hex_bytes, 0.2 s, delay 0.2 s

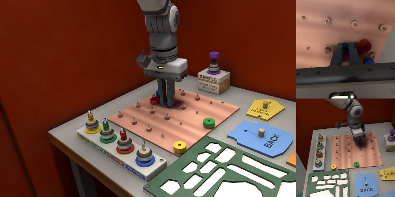R 23 345 668, 0 100 0, -84 0 55, 12. Base. Camera 368, -4 45 89, 100 9 0

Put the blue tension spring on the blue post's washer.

8457E76AE80180181CEBA800800800
